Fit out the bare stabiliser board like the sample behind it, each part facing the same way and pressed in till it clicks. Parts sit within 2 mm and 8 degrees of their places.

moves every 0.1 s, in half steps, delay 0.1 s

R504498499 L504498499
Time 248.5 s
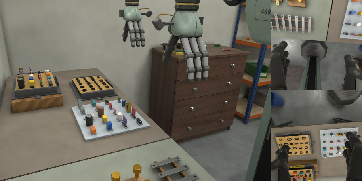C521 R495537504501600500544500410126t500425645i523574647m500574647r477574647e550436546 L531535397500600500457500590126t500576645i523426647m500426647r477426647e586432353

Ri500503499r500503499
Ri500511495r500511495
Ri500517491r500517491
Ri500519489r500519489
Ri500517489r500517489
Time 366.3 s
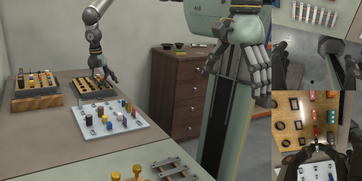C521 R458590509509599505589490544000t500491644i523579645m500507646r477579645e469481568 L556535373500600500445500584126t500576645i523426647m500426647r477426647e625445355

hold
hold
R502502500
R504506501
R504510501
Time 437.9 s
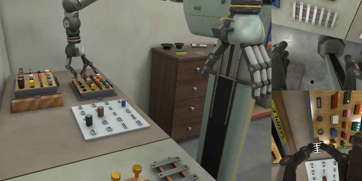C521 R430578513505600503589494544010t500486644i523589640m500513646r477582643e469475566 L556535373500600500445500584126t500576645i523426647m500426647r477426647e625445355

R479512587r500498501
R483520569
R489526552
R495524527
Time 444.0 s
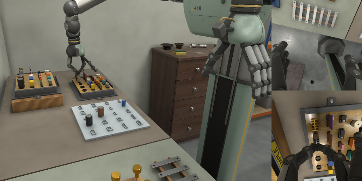C521 R425584532505600504589494544000t500492644i523586642m500504645r477587641e472478573 L556535373500600500445501584126t500576645i523426647m500426647r477426647e625445355

R502500502t500506497i500493504m500488495r500493504
Rt500499499i500493503m500498499r500493504
Rt500499499i500499500m500498499r500498501
R502498500i500504497r500504497
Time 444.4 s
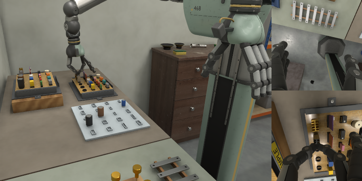C521 R425584532505600504589494544000t500490644i523578645m500504646r477580645e472478573 L556535373500600500445501584126t500576645i523426647m500426647r477426647e625445355

R502492500t500499499i500508496m500500499r500507496
R502482500t500493501i500513492m500509501r500511493
R511474492t500486501i500516490m500519502r500516490
R525468479t500484501i500516489m500520501r500515489
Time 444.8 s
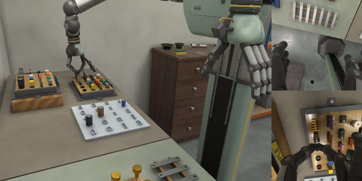C521 R425582532505600504590494544004t500487644i523588640m500508646r477588640e472477574 L556535373500600500445501584126t500576645i523426647m500426647r477426647e625445355

R541470462t500488500i500512491r500512491
R559476446500500498500t500494500r500505496e497484496
R570484434m500502500
R579490427
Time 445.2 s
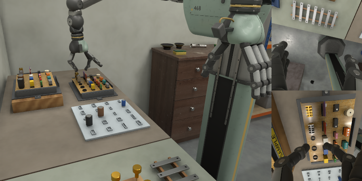C521 R435576523505600503589494544034t500474645i523602630m500525647r477601631e472474574 L556535373500600499445501584126t500576645i523426647m500426647r477426647e625444355

R579496429502500498500r500501499
R581498425r500501499
R579500427t500501500m500499500
R581504427500500498500e479500448
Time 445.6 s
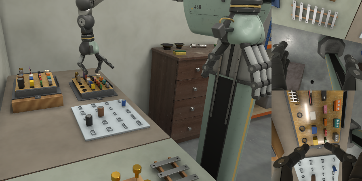C521 R452576507505600504589493544034t500473645i523602629m500525647r477602630e469475568 L556535373500600500445501584126t500576645i523426647m500426647r477426647e625444355

R577506429e478498440
R575508430500500498500e478500436
R577512427
R579518427500500498500
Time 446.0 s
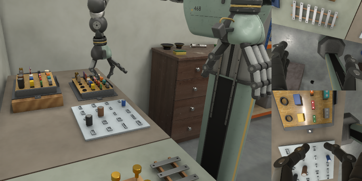C521 R469577491506600504589493544032t500474645i523602629m500524647r477603629e464475554 L556535373500600500445500584126t500576645i523426647m500426647r477426647e625445355

R574520432
R572526434
R563532443502500500500
R545538460
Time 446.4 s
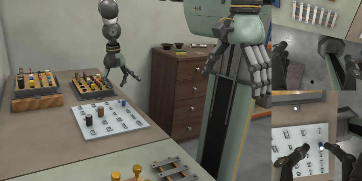C521 R485583477507600504589492544032t500474645i523602629m500524647r477603629e462480536 L556535373500600500445501584126t500576645i523426647m500426647r477426647e625445355

R527538476e499520460
R511532492 Le496500501
R502518502
hold
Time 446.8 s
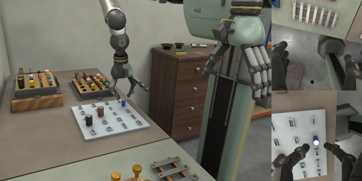C521 R490590472507600505589491544032t500474645i523602629m500524647r477603629e462482530 L556534373500600500445500584126t500576645i523426647m500426647r477426647e625444355

hold
hold
hold
hold
hold
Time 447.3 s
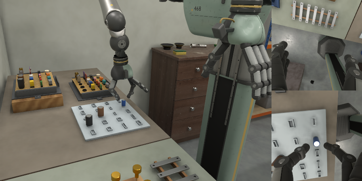C521 R490591472507600505589491544032t500474645i523602629m500524647r477603629e462483530 L556535373500600500445500584126t500576645i523426647m500426647r477426647e625445355

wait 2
R503508504t500503500m500496500
R503516504t500505500m500495500
R501518504m500495500
R498516502t500505500m500495500
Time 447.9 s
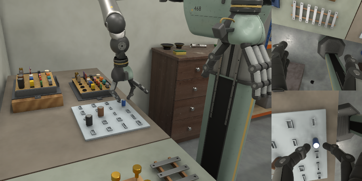C521 R490593472507600505589491544025t500478645i523602629m500520647r477603629e462485530 L556535373500600500445500584126t500576645i523426647m500426647r477426647e625445355

R500510502t500505500m500495500
Rm500495500
R502500502t500505500m500495500
Rt500505500m500495500
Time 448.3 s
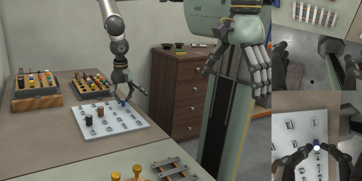C521 R490595472507600505589491544016t500482645i523602629m500515647r477603629e462486529 L556535373500600500445500584126t500576645i523426647m500426647r477426647e625445355

Rt500504499m500493498r500499500
Rt500511495i500495504m500480491r500496503
R500498502t500520490i500494505m500468482r500494505
R500488502t500527484i500494505m500459472r500494505
R501476504t500527485i500494505r500494505
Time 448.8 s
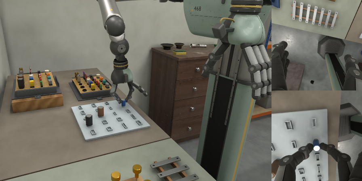C521 R490595472507600505589491544011t500484644i523598633m500513646r477598632e462485530 L556535373500600500445500584126t500576645i523426647m500426647r477426647e625445355

R491464511t500528485i500494505m500459472r500494505
R479454521i500493505r500493505
R457452538i500493504r500493504
R439460556i500494504r500493504
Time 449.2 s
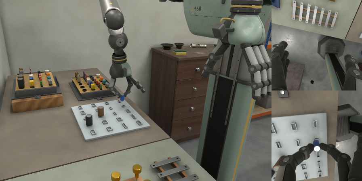C521 R486587475507600505589492544010t500485644i523591638m500513646r477591638e462480537 L556535373500600500445500584126t500576645i523426647m500426647r477426647e625445355

R428470566500500498500i500494504r500493504
R421476571i500493504r500493504
R419482571i500496502r500493504
R421486571
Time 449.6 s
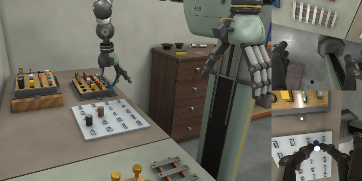C521 R470581489508600505589491544010t500485644i523583643m500513646r477583643e465476554 L556535373500600500445500584126t500576645i523426647m500426647r477426647e625445355

R419488571i500499500m500458471r500496502
R419494571i500498501e514492543
R419498571500500502500e512494533
R417500571i500497501e510496527
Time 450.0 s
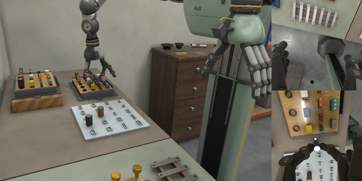C521 R451579504508600505589491544010t500485644i523581644m500513646r477579645e468475565 L556535373500600500445500584126t500576645i523426647m500426647r477426647e625444355

R421508571e506502515
R426512564
R440520552
R457524538
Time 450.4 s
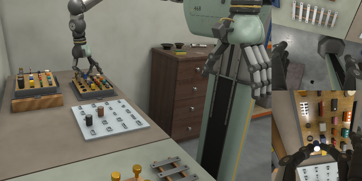C521 R434581518508600505589490544010t500485644i523579645m500513646r477578645e469476567 L556535373500600500445501584126t500576645i523426647m500426647r477426647e625445355

R477526523
R495520507
R502512500500500502500
hold
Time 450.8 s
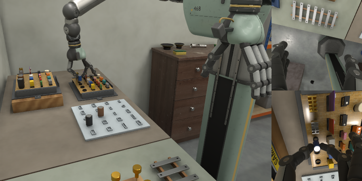C521 R430587522508600506589490544010t500485644i523579645m500513646r477578645e468478566 L556535373500600500445501584126t500576645i523426647m500426647r477426647e625445355

R502498500500500502500
hold
hold
R502502502
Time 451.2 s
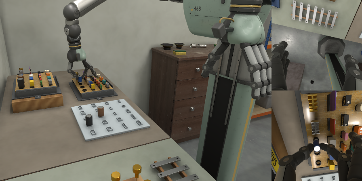C521 R429587522507600506589491544010t500485644i523579645m500513646r477578645e468478566 L556535373500600500445501584126t500576645i523426647m500426647r477426647e625445355

R503506504
R503508504
R502510502
R502516502
